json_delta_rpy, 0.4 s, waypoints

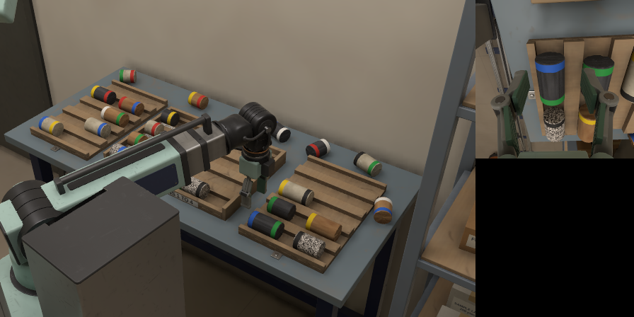R -93 -506 82, 1 0 -100, 11 -99 0, 60. Base. Camera -827 426 1082, 52 -61 -60, -76 -65 1

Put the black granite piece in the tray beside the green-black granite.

{"arm": {"position": {"x": -169.5, "y": -11.3, "z": -25.9}, "rotation": {"roll": 0.1, "pitch": 0.6, "yaw": 0.3}}, "base": {"forward": -0.1, "left": 0.0, "turn_left": 0.0}}
